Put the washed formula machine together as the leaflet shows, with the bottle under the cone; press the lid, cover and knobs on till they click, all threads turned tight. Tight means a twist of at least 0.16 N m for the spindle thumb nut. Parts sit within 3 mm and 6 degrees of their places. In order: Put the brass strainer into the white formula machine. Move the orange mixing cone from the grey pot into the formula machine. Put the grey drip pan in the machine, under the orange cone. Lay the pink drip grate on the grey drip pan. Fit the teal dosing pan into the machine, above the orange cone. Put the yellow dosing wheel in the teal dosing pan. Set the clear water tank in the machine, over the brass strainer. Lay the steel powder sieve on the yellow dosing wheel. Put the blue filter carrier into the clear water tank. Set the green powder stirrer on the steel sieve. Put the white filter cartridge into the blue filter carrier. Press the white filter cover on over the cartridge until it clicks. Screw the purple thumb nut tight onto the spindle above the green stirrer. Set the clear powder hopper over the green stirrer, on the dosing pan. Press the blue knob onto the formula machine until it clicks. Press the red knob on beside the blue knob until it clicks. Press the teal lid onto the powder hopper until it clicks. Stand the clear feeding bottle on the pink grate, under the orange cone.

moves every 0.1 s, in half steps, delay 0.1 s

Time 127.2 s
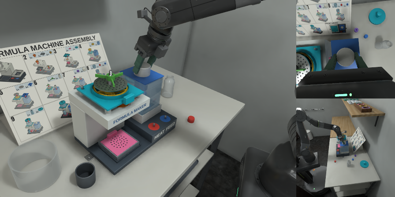C533 R502573409472593524566500575055e583472350

R502502500500500500513
R502500500
hold
hold
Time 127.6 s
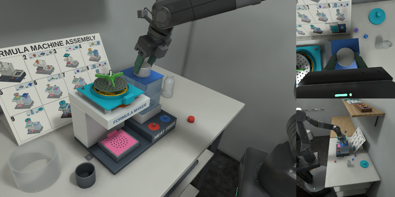C533 R502573409472593524566500575055e584472350

R502498500
hold
hold
hold
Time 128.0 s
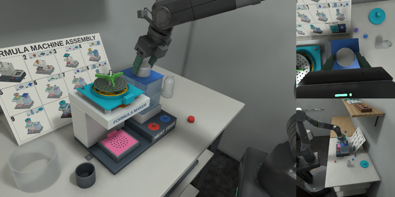C533 R502573409473593524566500575068e584472350

R503474495
R506452497500498500476
R499442518498492498500
R485450547495484493500
